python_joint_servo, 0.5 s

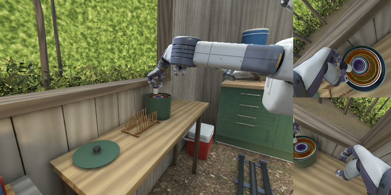R joints 72 48 -42 94 67 -85 38, 631 -263 285, 1 26 -97, 100 0 1, 38, tips 15 21 125, 24 73 126, 6 73 125, -10 41 66, -21 39 60. L joints 98 16 -94 74 67 -70 59, 688 13 209, 0 0 -100, -100 8 0, 13, tips 18 -27 107, 18 -65 108, 7 -44 65, -10 -42 57, -21 -42 52. Torso joints 656. Base. Camera 226 785 362, 55 -80 -24, -82 -57 0
right.servo_j([1.248, 0.846, -0.738, 1.636, 1.162, -1.491, 0.671])
right.gripper.move(0.038)
right.move_thumb(0.015, 0.021, 0.125)
right.move_index(0.024, 0.073, 0.126)
right.move_middle(0.006, 0.073, 0.125)
right.move_ring(-0.010, 0.041, 0.066)
right.move_little(-0.021, 0.039, 0.060)
left.servo_j([1.706, 0.272, -1.639, 1.290, 1.163, -1.216, 1.036])
left.gripper.move(0.013)
left.move_thumb(0.018, -0.027, 0.107)
left.move_index(0.018, -0.065, 0.108)
left.move_middle(0.007, -0.044, 0.065)
left.move_ring(-0.010, -0.042, 0.057)
left.move_little(-0.021, -0.042, 0.052)
torso.move(0.656)
base.move(0.000, 0.000, 0.000)

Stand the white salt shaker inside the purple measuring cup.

right.servo_j([1.246, 0.848, -0.737, 1.637, 1.163, -1.488, 0.671])
right.move_index(0.023, 0.073, 0.126)
right.move_middle(0.006, 0.073, 0.126)
left.servo_j([1.694, 0.174, -1.649, 1.220, 1.152, -1.211, 1.064])
left.gripper.move(0.000)
left.move_thumb(0.018, -0.029, 0.105)
left.move_index(0.018, -0.060, 0.106)
left.move_middle(0.007, -0.044, 0.064)
left.move_ring(-0.010, -0.041, 0.058)
torso.move(0.657)
